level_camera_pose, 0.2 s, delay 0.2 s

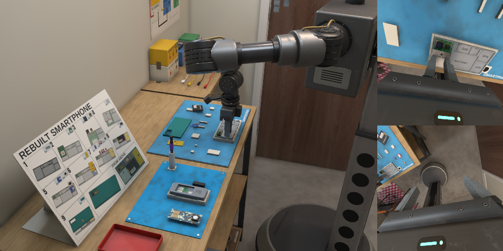R 398 409 1734, 0 100 0, 53 0 85, 110. L 152 785 1317, -1 100 0, 30 0 95, 20. Camera 1644, 0 50 87, 100 0 0
R600602684500600500553500585110 L538696579499600500530500595020

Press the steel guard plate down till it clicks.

R599602684 L538699579501600500530500595020
